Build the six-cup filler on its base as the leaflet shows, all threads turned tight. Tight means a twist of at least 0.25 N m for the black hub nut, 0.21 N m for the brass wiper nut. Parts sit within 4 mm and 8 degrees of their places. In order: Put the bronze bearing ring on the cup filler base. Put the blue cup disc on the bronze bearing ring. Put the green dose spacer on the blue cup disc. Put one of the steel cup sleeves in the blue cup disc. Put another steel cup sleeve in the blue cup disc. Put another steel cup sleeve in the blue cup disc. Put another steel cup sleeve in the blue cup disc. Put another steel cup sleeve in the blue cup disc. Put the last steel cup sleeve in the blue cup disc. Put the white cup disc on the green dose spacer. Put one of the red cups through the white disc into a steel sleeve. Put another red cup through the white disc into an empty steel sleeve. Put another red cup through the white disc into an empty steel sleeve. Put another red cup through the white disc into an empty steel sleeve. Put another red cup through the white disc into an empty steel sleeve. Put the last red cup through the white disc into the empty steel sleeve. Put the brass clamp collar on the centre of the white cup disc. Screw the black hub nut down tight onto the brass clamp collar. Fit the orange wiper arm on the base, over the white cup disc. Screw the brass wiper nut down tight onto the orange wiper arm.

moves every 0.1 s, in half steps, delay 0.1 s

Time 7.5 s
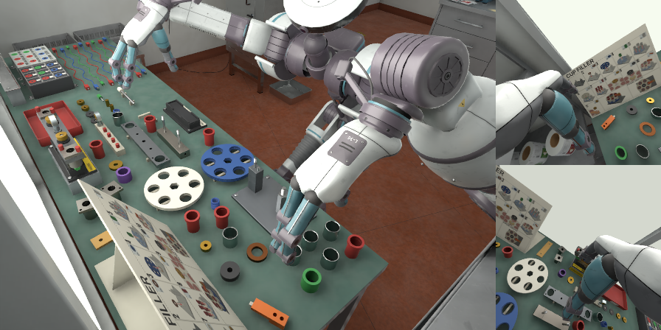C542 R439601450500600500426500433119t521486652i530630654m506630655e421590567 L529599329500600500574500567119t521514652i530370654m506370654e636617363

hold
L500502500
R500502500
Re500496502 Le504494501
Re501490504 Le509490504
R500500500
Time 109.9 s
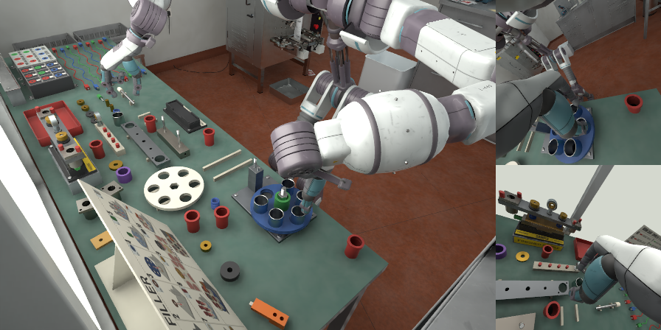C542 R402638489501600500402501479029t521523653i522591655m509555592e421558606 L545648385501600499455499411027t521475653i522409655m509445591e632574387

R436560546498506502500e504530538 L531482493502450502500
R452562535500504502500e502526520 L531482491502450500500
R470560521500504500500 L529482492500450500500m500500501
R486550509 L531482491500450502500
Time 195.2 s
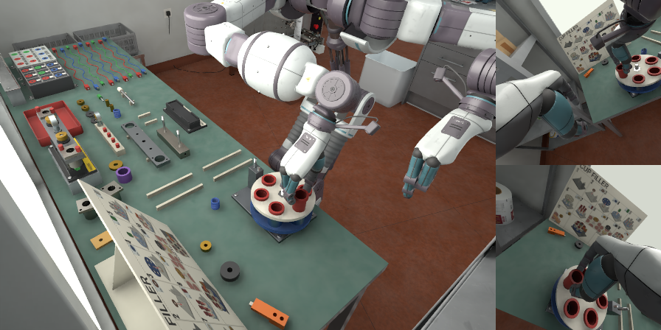C542 R536644386503600502422504437019t521530653i523583655m508556579e474584484 L594621373500600500572500569028t521476653i522408655m509446592e711576450

R505506503
hold
R500502500500500500500
hold
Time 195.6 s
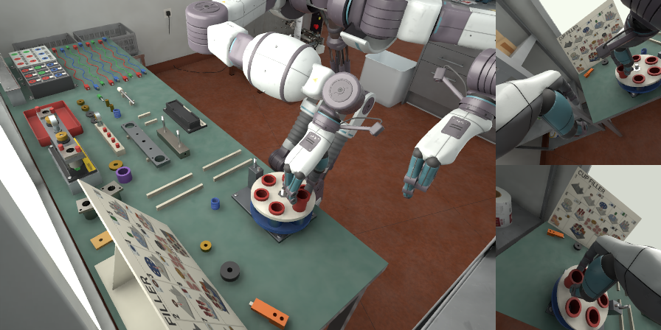C542 R536645386500600499422500437019t521530653i523583655m508556579e475583484 L594622373500600500572500569028t521476653i522408655m509446592e711576450

hold
R500516500e500528502
R500532500e503552503
R500536500e503546503
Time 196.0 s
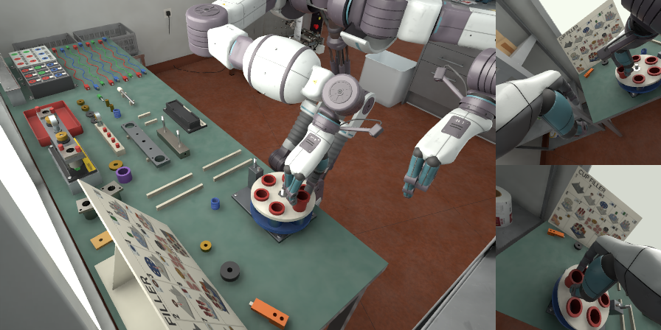C542 R536648387500600499422500437019t521530653i523583655m508556579e475585484 L594621374500600500572500569028t521476653i522408655m509446592e711576450

R500524498
R500516500
R500510500
R500506500
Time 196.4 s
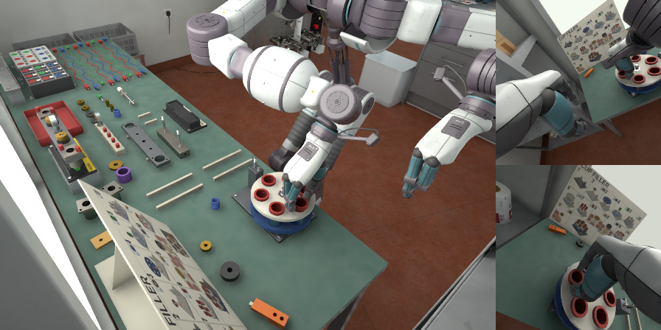C542 R536653386500600499422500437019t521530653i523583655m508556579e475592485 L594621373500600500572500569028t521476653i522408655m509446592e711576450

hold
hold
R500500500t501508498i501492498
Rt500501500i500499500
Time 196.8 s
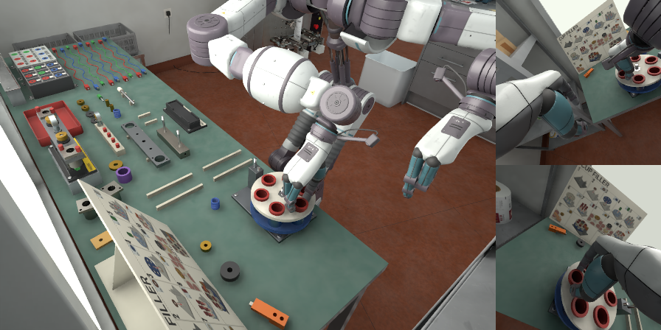C542 R536653386500600499422500437019t521530653i523583655m508556579e476592485 L594621374500600500572500569028t521476653i522408655m509446592e711576450

Rt500499500i500501500
R500500500
Rt500499500i500501500
R500494500i500501500
R496468501500502500500t500495500i499505500m500500501
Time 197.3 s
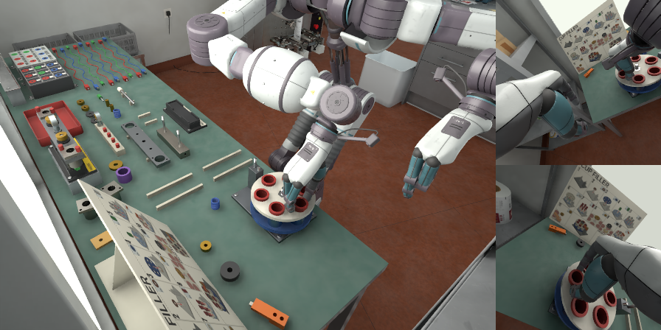C542 R536653386500600499422500437023t521528653i522586655m508556579e476592485 L594621373500600500572500569028t521476653i522408655m509446592e711576450

R493446504500504500500i499507500m500499506
R495458503500504500500t500497500i499505500m500500507
Rm500500507
Rt500501500m500500507
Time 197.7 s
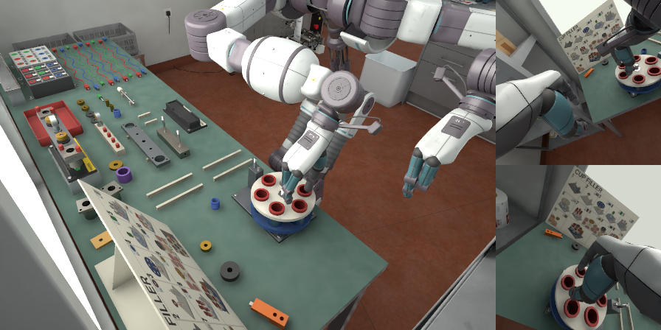C542 R535645387500600499421499439029t521524653i522592655m508555585e475589485 L594621374500600500572500569028t521476653i522408655m509446592e711576450

Rm500500503
Rm500500502
Rt500496501i499505501m500499502
Rt500484502i499517502m500500502
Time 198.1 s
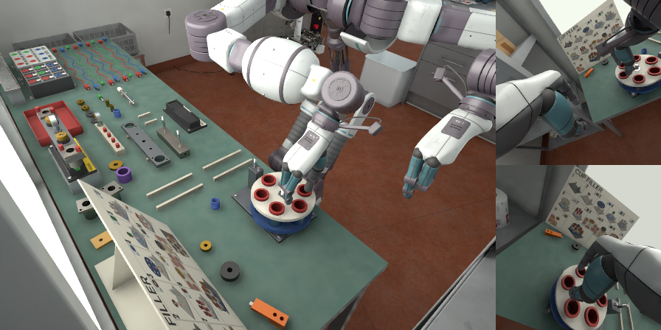C542 R535645387500600499421499439029t521525653i522592655m508555589e475589485 L594622373500600500572500569028t521476653i522408655m509446592e711576450

Rt500472501i500528500m500500502
Rt501468498i501527498m500500502
Rt501477496i501521496
hold
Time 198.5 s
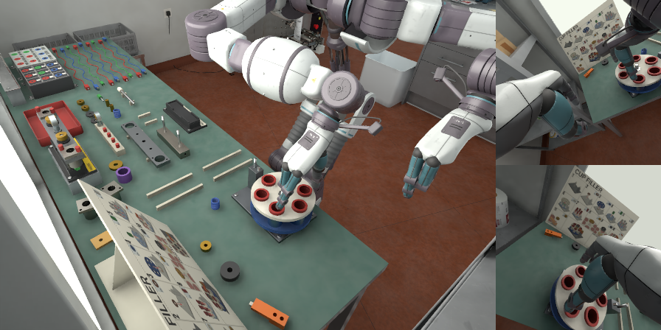C542 R535645387500600499421499439074t521494654i521622655m508555592e475589485 L594621373500600500572500569028t521476653i522408655m509446592e711576450

Rm500500501
hold
Rt500499500
hold
R494498501t500508502i500498501
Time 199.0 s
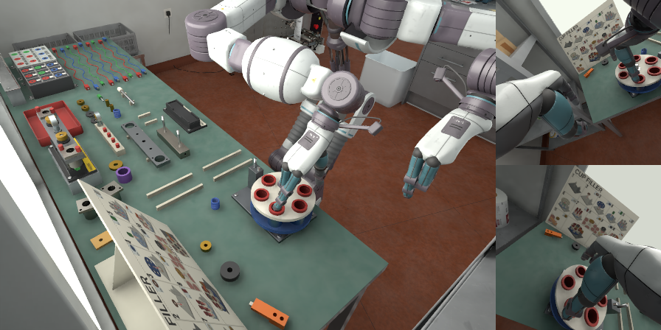C542 R535645387500600499421499439085t522486652i522629653m508555593e475589485 L594621373500600500572500569028t521476653i522408655m509446592e711576450

R471492510500506500500t500512502i500495502e482490510
R445486522500514500500t500514501i500491501e464488522
R419488534500518500500t500512500i500490501e450494533
R404494541500520500500t500510500i500490500e442500543
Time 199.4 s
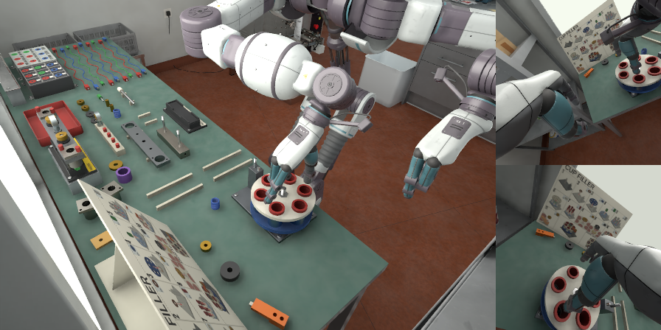C542 R527643390500600499417499444068t522499654i522621655m508555593e471587487 L594622373500600500572500569028t521476653i522408655m509446592e711576450

R399498542502522500500t499510500i499491500e441502547
R399500542502522500500t500509498i500490500e443502549
R399504542502522500500t501510491i500489497e443502551
R400502540502522502500t502511484i501490492e447480548
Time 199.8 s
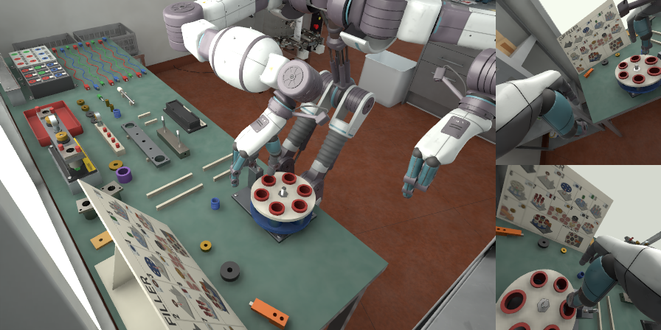C542 R505642399500600499409500458049t522512652i521608655m508555593e458588497 L594621373500600500572500569028t521476653i522408655m509446592e711576450

R399504542502522502500t502509483i502490487e451464547
R399500542500522500500t501505489e452472551
R399502542500522500500i501496492e456492552
R399504542502522500500t500501499i500499499e460502551
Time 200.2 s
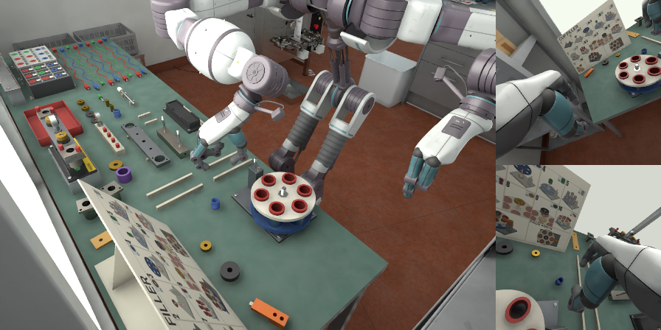C542 R483643409500600499403500474032t524523635i524596642m508555593e446583509 L594621373500600500572500569028t521476653i522408655m509446592e711576450

R398500540502524500500t500503499i499498501m500500499e462500551
R399504542500524502500t500500499i500499498m500499500e464502551
R399502542500522502500t500500502i500499499m500500499e466494552
R398502540500522500500t500503501i501495498m500500497e469466547
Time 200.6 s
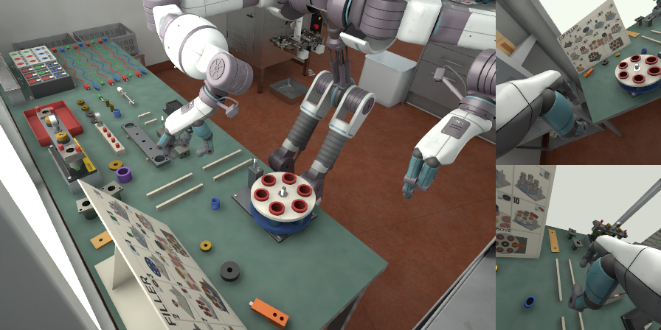C542 R461644418500600500400500491029t524524634i524593640m508554593e437584521 L594622373500600500572500569028t521476653i522408655m509446592e711576450

R398502540500522500500t500508499i501491498m500499496e471464547
R400502542502522500500m500500496e474486549
R400500542502522500500i501496499m500500496e477498546
R399502542500522502500t500497499i500503497m500501504e479500545
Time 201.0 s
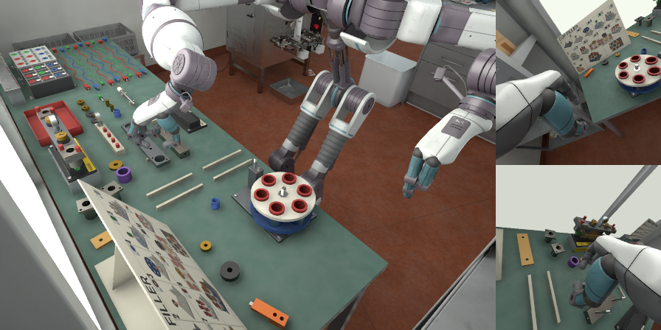C542 R439644427501600500400501508018t524531634i525585638m508554588e431579532 L594621373500600500572500569028t521476653i522408655m509446592e711576450

R399506542500522502500t500492500i499508497e481502543
R400504542500522500500t500492501i499507499m500500505e484500538
R399506542500522500500e485502536
R402510539500520502500e488504531
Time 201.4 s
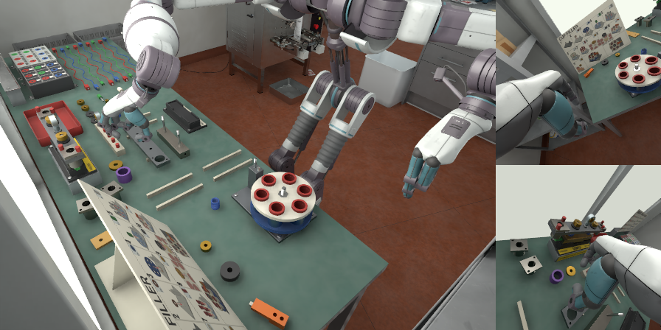C542 R417645436501600500403501525029t524524634i524592636m508554593e426579541 L594621373500600500572500569028t521476653i522408655m509446592e711576450

R423524533500516502500e492512522
R447532521500512502500
R473534510500508502500
R493530504
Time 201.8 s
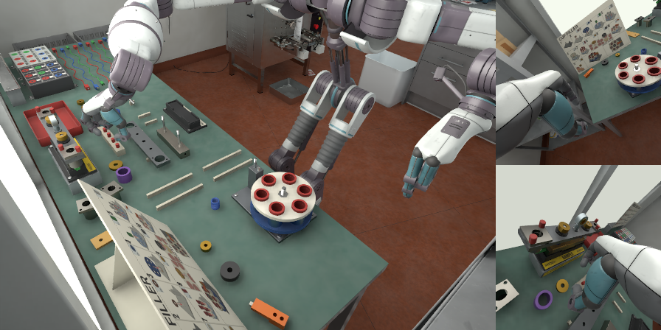C542 R402650443500600500406500535030t524523634i524593636m508554593e425581546 L594621374500600500572500569028t521476653i522408655m509446592e711576450

R502518500
R502510500
hold
hold
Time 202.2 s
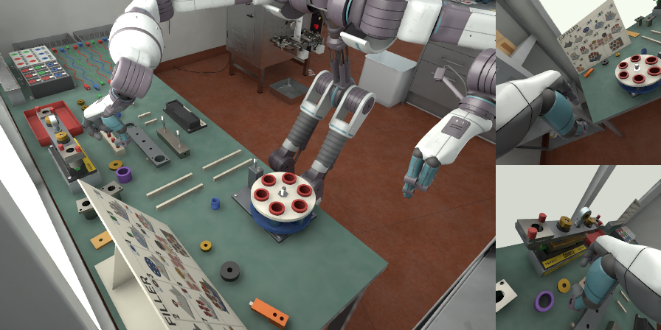C542 R402654443500600500407500536030t524523634i524593636m508554593e425584546 L594621373500600500572500569028t521476653i522408655m509446592e711576450

hold
R500492500500488500500
R500484500500478500500
R500488500500480500500
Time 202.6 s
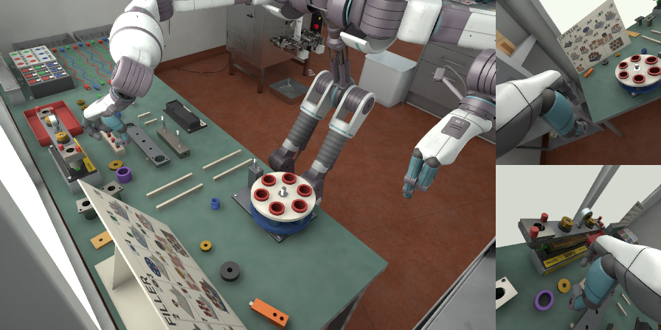C542 R402653443500600500405500530030t524523634i524593636m508554593e424583547 L594622373500600500572500569028t521476653i522408655m509446592e711576450

R500500500500490498500
R500506500500496498500
R498506500
R500504500
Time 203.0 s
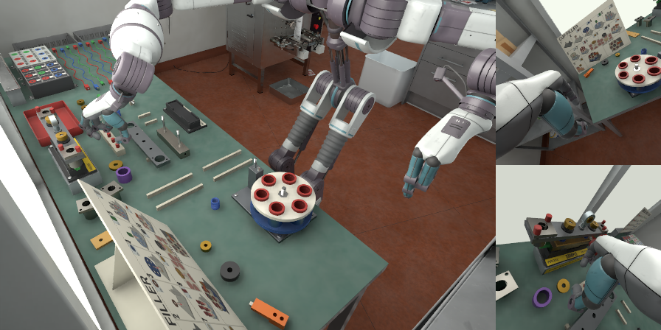C542 R402652443500600500403500523030t524523634i524593636m508554593e423583550 L594621374500600500572500569028t521476653i522408655m509446592e711576450

Re500494500
hold
hold
R498510502
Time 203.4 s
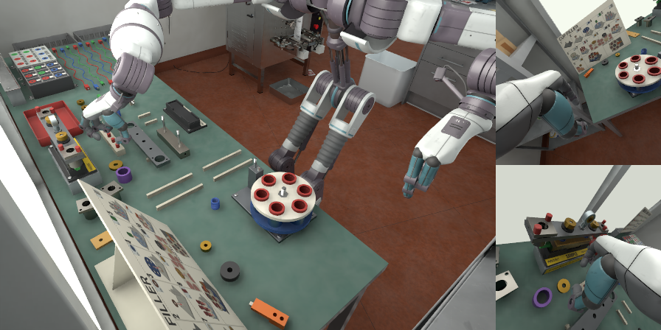C542 R402653443500600500403500523030t524523634i524593636m508554593e423582550 L594621374500600500572500569028t521476653i522408655m509446592e711576450

R497520505
R497536505
R498546502
R500554500e503524495
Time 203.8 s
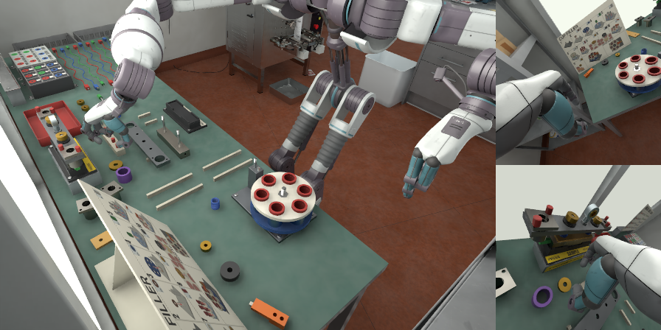C542 R401658444500600500403500524030t524523634i524593636m508554593e423584550 L594621374500600500572500569028t521476653i522408655m509446592e711576450

R502554500e503522495
R502554500e505524495
R500554500e505526495
R498546500
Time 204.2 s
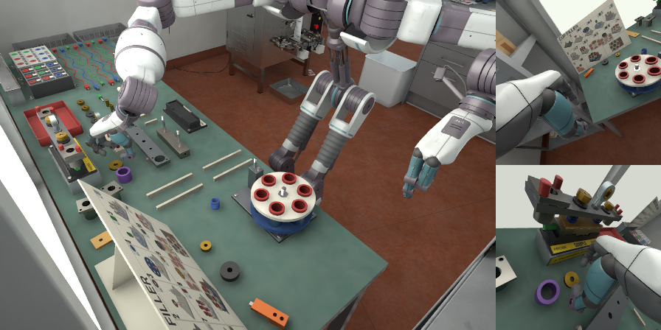C542 R402670443501600500403500523030t524523634i524593636m508554593e424590549 L594621373500600500572500569028t521476653i522408655m509446592e711576450

R500536502
R500524500
R500518500
R500508500
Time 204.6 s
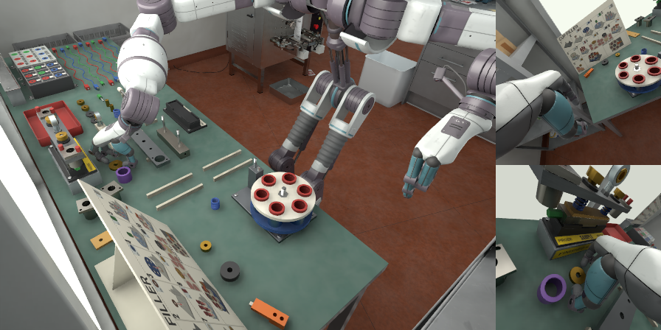C542 R401677444500600500403500524030t524523634i524593636m508554593e425594548 L594621373500600500572500569028t521476653i522408655m509446592e711576450

hold
hold
Rt500502499i500499499
Rt500505499i500495499
hold
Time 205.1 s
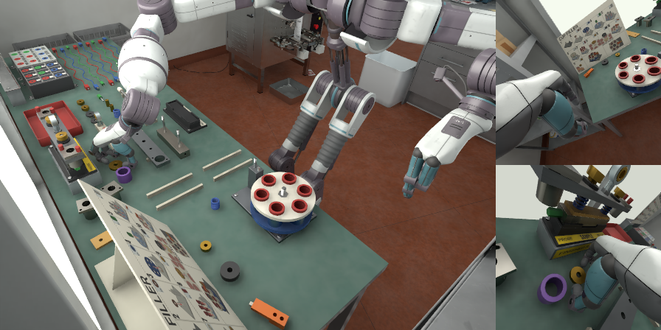C542 R401678444500600500403500524029t524524634i524592635m508554593e425595548 L594621374500600500572500569028t521476653i522408655m509446592e711576450

Rt500504500i500495501
Rt500504500i500496501
Ri500496501
Rt500498500i500499500
Rt501500499i501498499m500500499
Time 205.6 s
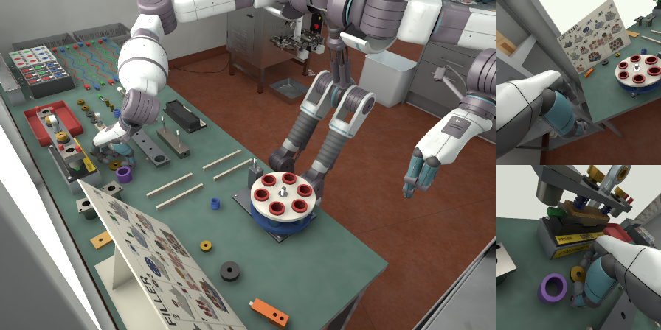C542 R401677444500600500403500524021t524529634i525587635m508554593e425595548 L594621374500600500572500569028t521476653i522408655m509446592e711576450

Rt501503498i501495498m500499496
Rt501506498i501494498
Rm500500496
Rt500504499i500496499m500500496
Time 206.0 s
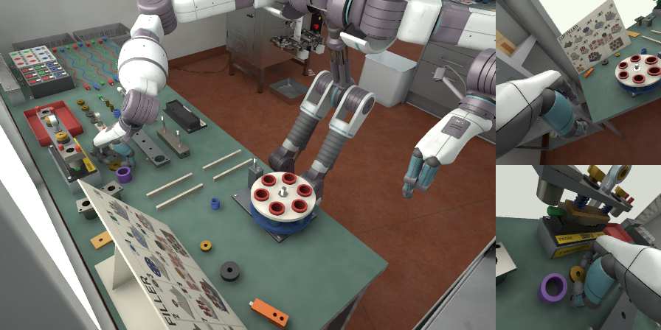C542 R402678444500600500403500524019t524530633i526585634m508553589e425595548 L594621373500600500572500569028t521476653i522408655m509446592e711576450

Rt500502500i500498500m500500496
Rm500500496
Ri500497500m500500496
Rt500502499i501496499
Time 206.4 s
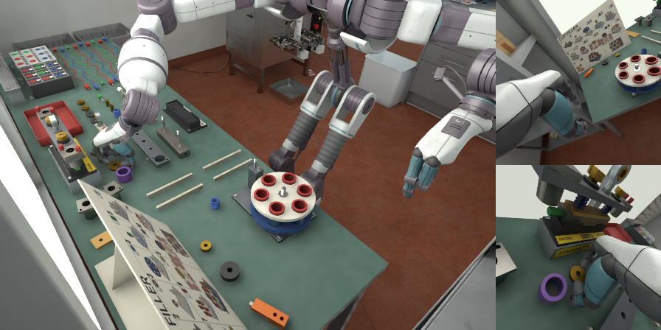C542 R402678444500600500403500524019t524530633i525585635m509554584e425595548 L594621374500600500572500569028t521476653i522408655m509446592e711576450

Rt500503499i501495499m500501497
Rt500504499m500501497
Ri501494498
Rt500505498m500501498
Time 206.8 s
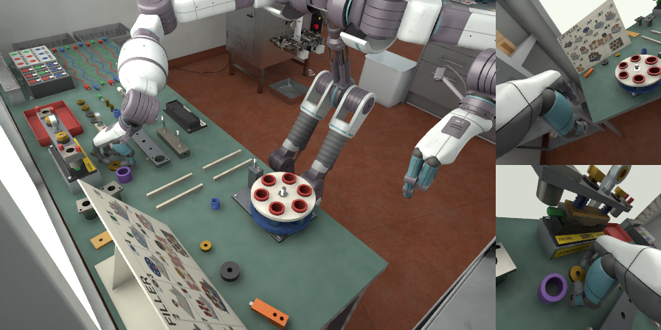C542 R401678444500600500403500524019t524530633i526585635m509555580e425595548 L594621374500600500572500569028t521476653i522408655m509446592e711576450

R500500500i501493498
R500494500t500507498i501492498
R500486500t500506498i501493498
R500482500t500503499i500496499
R500478500i500498499m500500501
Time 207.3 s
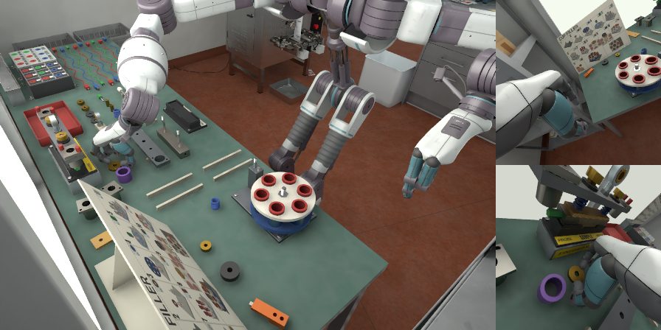C542 R402676444500600500403500524018t524531633i526583635m509556579e425594549 L594621373500600500572500569028t521476653i522408655m509446592e711576450

R500464500e497478503
R500448500e495468505
R500422500t500504499i500496499e493458506
R505406497500498500500t500504499i500496499e493452506
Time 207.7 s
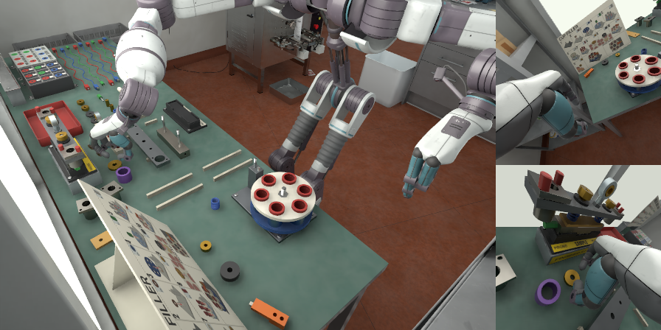C542 R401669444500600500403500523015t524533632i526582634m509556580e424590549 L594621373500600500572500569028t521476653i522408655m509446592e711576450

R536404484500490500500t500500501i500501501m500499513e496452499
R570422475500482500500t500502501i500499501e500460490
R601450464502476500500t500503501i500497501e507474476
R606472461502478500500e511486467
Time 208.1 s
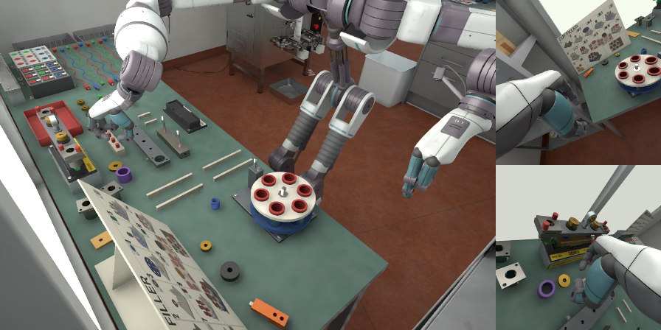C542 R409650441500600499401500517011t524535633i526580634m509554590e423580550 L594621374500600500572500569028t521476653i522408655m509446592e711576450

R564490474500486500500t500504500i501496500
R519502492t500503500i501496501
Rt499503500i500496501
R497502503t500503500i500496500
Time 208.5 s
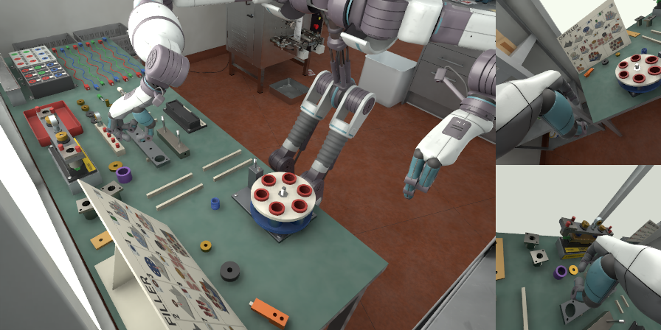C542 R424646435499600500400499506005t525540633i527575635m509555593e425578545 L595622373500600500572500569028t521476653i522408655m509446592e711576450

Rt500503500i500495500
Rt500504500i501495500
Rt500504500i501495500
R500500500t500504500i501496500
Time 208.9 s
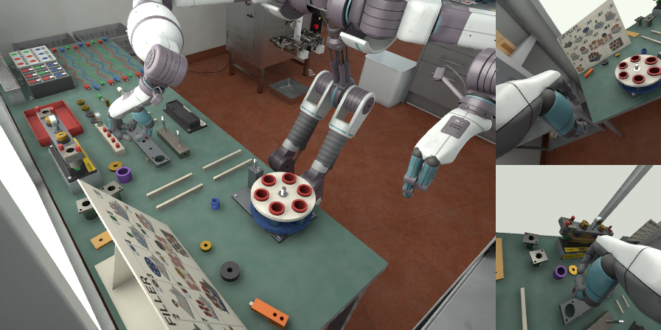C542 R423646436500600500400500506000t524543633i527569636m509555593e425579545 L594621374500600500572500569028t521476653i522408655m509446592e711576450

R494500501t500499500i499505500
R475494507500506500500t500495500i499509500
R452492514500512500500t500491500i498512500
R433502520500516500500t500489500i498512500
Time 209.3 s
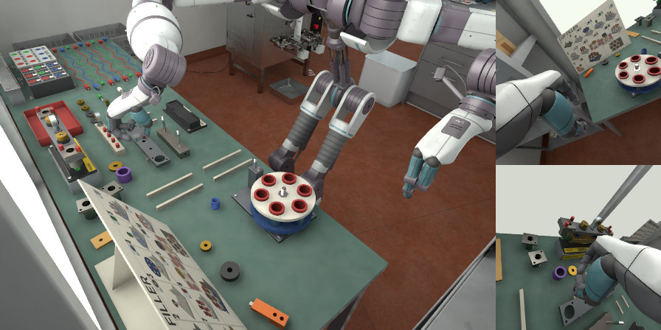C542 R421645436500600500400500507000t524544633i527571636m509555593e425578546 L594621373500600500572500569028t521476653i522408655m509446592e711576450

R421516523500518500500t500489500i498511499e495506515
R428524519500516500500t500489500i499511499e496506511
R446526516500512500500t500489502i499511500
R471526508500508500500t500492501i499507501
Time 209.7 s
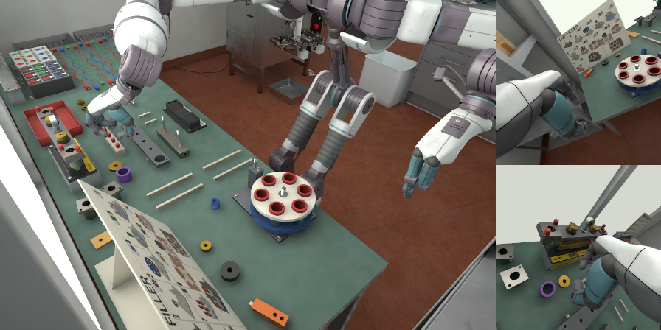C542 R406648441500600500402500520019t524531633i525586635m509555593e424579549 L594621374500600500572500569028t521476653i522408655m509446592e711576450

R488518502
R498512500
R502510500
hold
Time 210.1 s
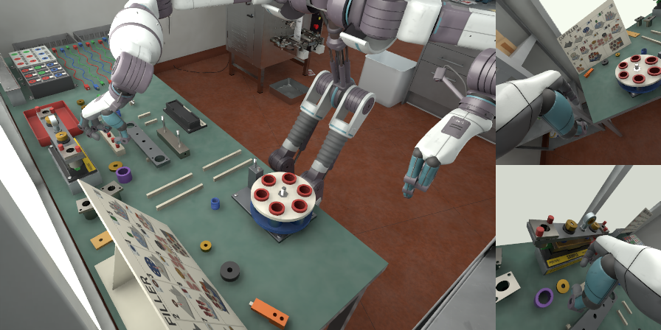C542 R402652442501600500403501523030t524523634i524593636m509555593e423582549 L594621373500600500572500569028t521476653i522408655m509446592e711576450

R500502500
hold
hold
R500508502
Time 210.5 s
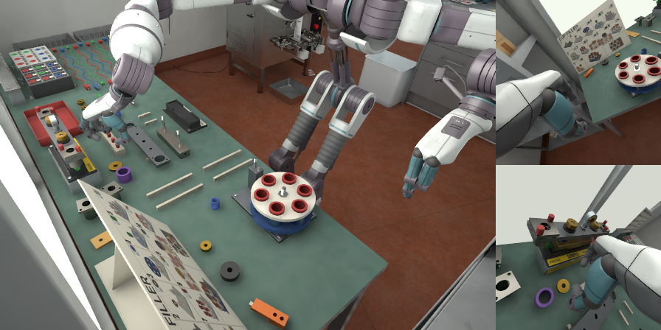C542 R402653442500600500403500523030t524523634i524593636m509555593e424583549 L594621373500600500572500569028t521476653i522408655m509446592e711576450

R498518502
R498536502
R498548500e503520495
R500556500e505522493
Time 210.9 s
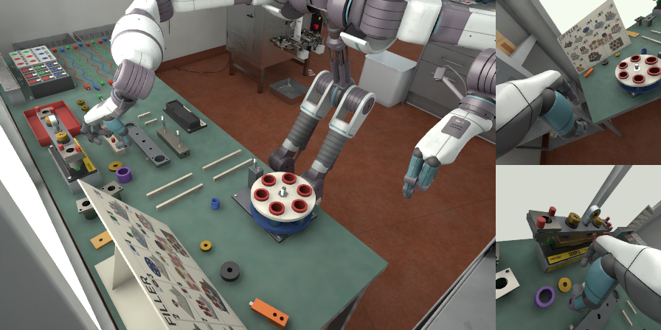C542 R402658442500600500403500523030t524523634i524593636m509555593e424585549 L594621374500600500572500569028t521476653i522408655m509446592e711576450

R500554500e505524493
R500554500e505528495
R500552500e505528495
R500544500e505522495
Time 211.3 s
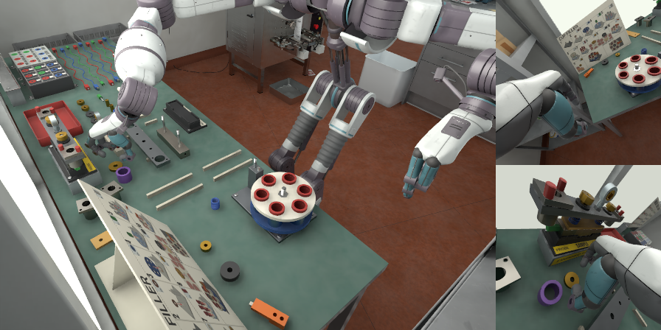C542 R402670442501600500403500523030t524523634i524593636m509555593e425590548 L594621373500600500572500569028t521476653i522408655m509446592e711576450

R500536500
R500526500
R502518502
R500508500
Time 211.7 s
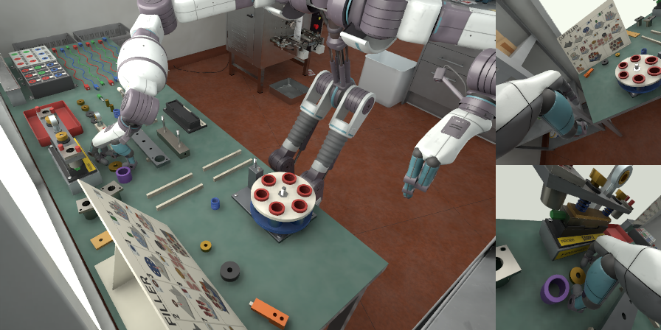C542 R401677442500600500403500523030t524523634i524593636m509555593e426594547 L594621373500600500572500569028t521476653i522408655m509446592e711576450

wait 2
Ri500501501
Rt500502499i500499500
Rt500505499i501495500
R502504498
Rt500504500i501495500
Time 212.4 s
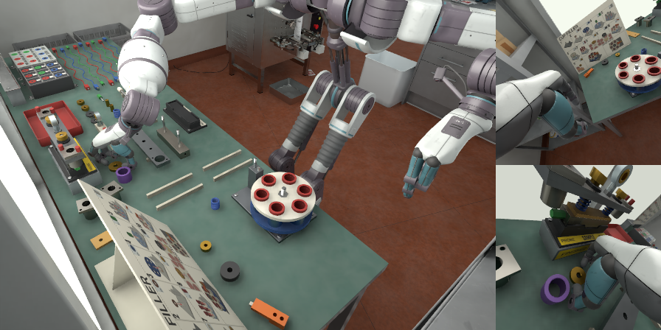C542 R401678442500600500403500523027t524525634i525591635m509555593e426595547 L594621374500600500572500569028t521476653i522408655m509446592e711576450

Rt500504500i500495500
Rt500499500i500495500
Rt500500499i500499499m500500499
Rt501503499i501497499m500500496
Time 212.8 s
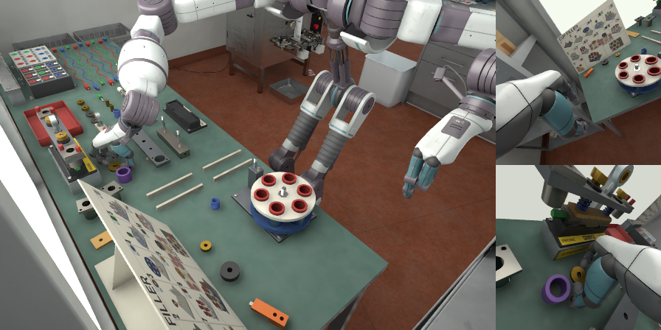C542 R401678442500600500403500523022t524527634i525586635m509555593e426595547 L594621374500600500572500569028t521476653i522408655m509446592e711576450

Rt501507498i501496498
Rt500504499i500497500m500500496
Ri500497499m500500496
R500502498t500501500i500499500m500500496
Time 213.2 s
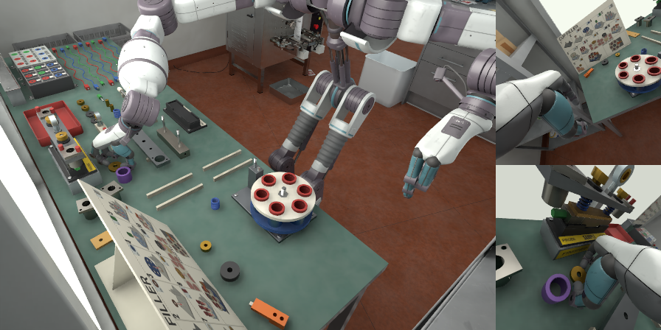C542 R402678442500600500403500523021t524529633i525586634m509555588e426595547 L594621374500600500572500569028t521476653i522408655m509446592e711576450

Ri500498500m500500496
Rm500500496
Rm500500496
Rt500502499i500497499m500500496
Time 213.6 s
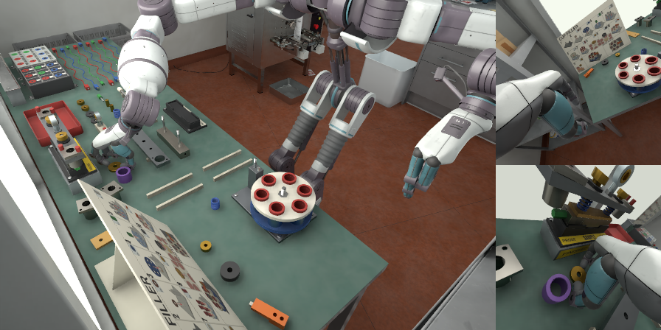C542 R402678442500600500403500523021t524530633i525586635m509555583e426595547 L594621374500600500572500569028t521476653i522408655m509446592e711576450

Ri500496499m500501497
Rt500503499i501495499m500501498
R500500500t500503499
R500494500
R500486500t500505499i501493499m500500499
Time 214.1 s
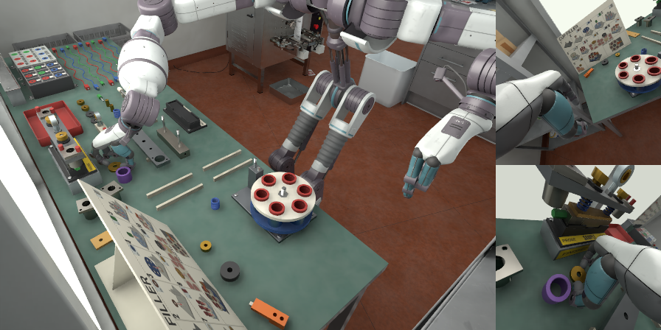C542 R402678442500600500403500523021t524530633i525586635m509556579e426595547 L594621374500600500572500569028t521476653i522408655m509446592e711576450

R498482500t500503499i500496499
R500478500t500503500i500498500m500500501
R500464500e496478501
R500446498i500497499m500499502e494468501
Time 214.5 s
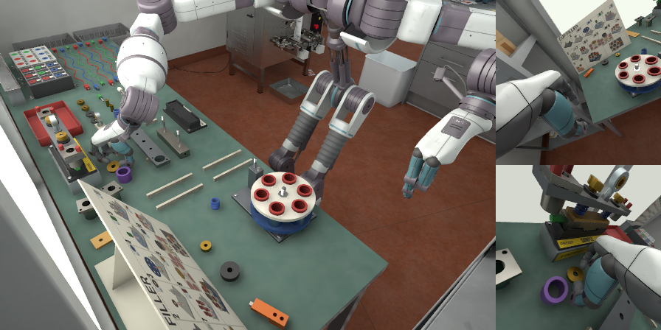C542 R402674442500600500403500523018t524531633i526583635m509556579e426594547 L594621373500600500572500569028t521476653i522408655m509446592e711576450

R500422500t500503499i500497499e493458504
R506406499t500503499i500496499e493452506
R532402489500492500500t500501500i500499501m500499513e496450501
R567420478502482500500t500503501i500497501e500460492
